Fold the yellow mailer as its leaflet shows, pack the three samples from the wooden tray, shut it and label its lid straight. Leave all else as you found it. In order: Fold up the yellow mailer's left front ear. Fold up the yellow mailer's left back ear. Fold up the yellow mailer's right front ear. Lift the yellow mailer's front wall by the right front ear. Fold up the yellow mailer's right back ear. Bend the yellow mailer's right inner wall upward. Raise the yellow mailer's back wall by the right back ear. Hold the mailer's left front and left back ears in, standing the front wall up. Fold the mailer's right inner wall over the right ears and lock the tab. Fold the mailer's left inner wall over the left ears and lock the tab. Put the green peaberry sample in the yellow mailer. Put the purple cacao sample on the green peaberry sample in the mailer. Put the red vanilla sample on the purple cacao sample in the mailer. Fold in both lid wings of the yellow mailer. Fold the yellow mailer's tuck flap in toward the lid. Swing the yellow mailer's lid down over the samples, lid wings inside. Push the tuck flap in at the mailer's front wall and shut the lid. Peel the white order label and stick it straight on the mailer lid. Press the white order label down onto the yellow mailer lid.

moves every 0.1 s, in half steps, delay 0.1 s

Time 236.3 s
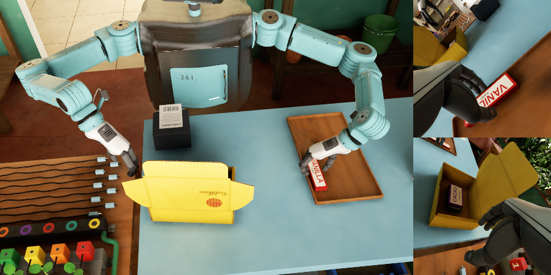C547 R435698415500600500578500437057t515511624i521583626m504583625e367670477 L574728429499600500600501507039t516476625i521424626m504420625e611680496

hold
Lt500497499i500505499m500502500
Lt500493498i500508498m500504499
Lt500489498i500510498m500505499
Lt500491498
hold
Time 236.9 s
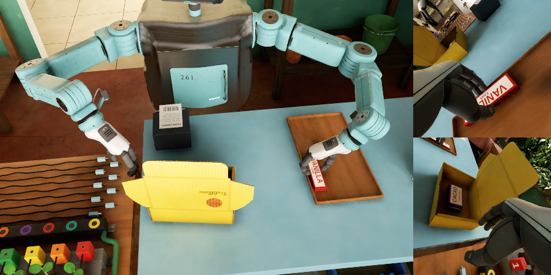C547 R435698415500600500578500437057t515511624i521583626m504583625e367670477 L574728429499600500600501507031t515471624i521426626m504424625e611680496

Lt501493498m500502500
L504510501
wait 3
L504466501
L500422500e502468497
L479394495500490497500i500506499m500502500e502460497
L457400491501476498500t500498500i500503500e501464498
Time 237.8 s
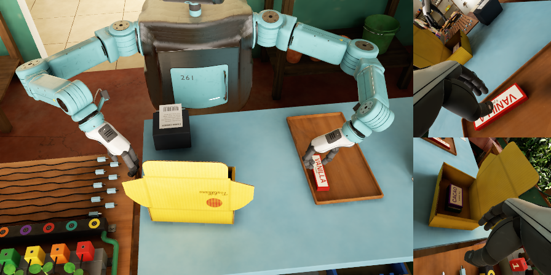C547 R435698414500600500578500437057t515511624i521583626m504583625e367670477 L573715429500600500599500510019t516465622i521435624m504426625e612675496

L433428484500460500500t499510502i500496501
L446468486500468500500m500504500
L476492495500486503500
Li500499500
L500502500
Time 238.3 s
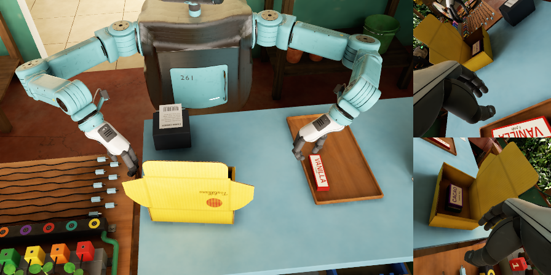C547 R435698414500600500578500437057t515511624i521583626m504583625e367670477 L564706426500600500595500530029t515475624i521431625m504431625e612671495

L500502500500500500500
hold
Lt500502500i500498500m500498500
L509508501500506500500i500497500
L518518503500514500500i500498500
L524524505500518500500t500504500i500497500m500497500
